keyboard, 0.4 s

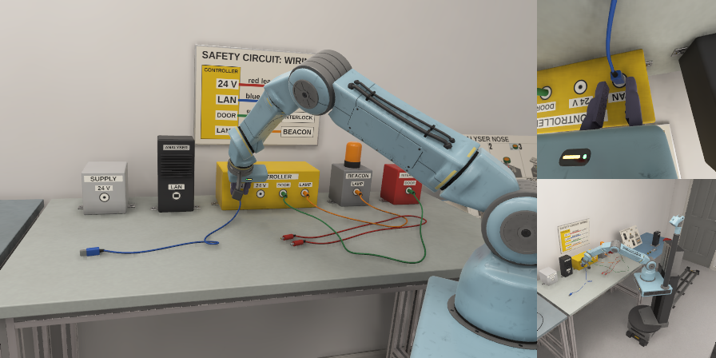R -76 338 1147, -15 85 51, -96 0 -28, 26. Base. Camera 1230, 1 25 97, 100 -6 0

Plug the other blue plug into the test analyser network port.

> a13 r22 s46 k1 q15
